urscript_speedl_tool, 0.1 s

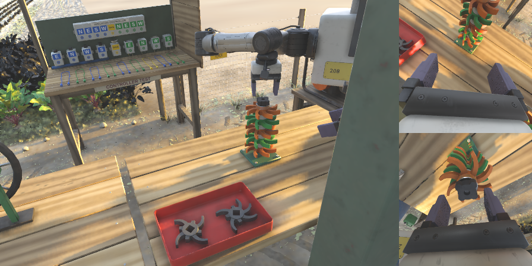R 203 407 923, 0 100 0, -100 0 6, 64. L 368 449 747, -67 50 54, 63 0 78, 94. Base. Camera 1491, -3 52 85, 100 7 0

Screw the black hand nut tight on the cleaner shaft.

speedl(in_tool([0.054, -0.170, -0.126, 0.00, 0.00, 0.00]), a=5) # right
rq_move(0) # right
speedl(in_tool([0.000, 0.000, 0.000, 0.00, 0.00, 0.00]), a=5) # left
rq_move(0) # left
set_base([0.000, 0.000, 0.00])
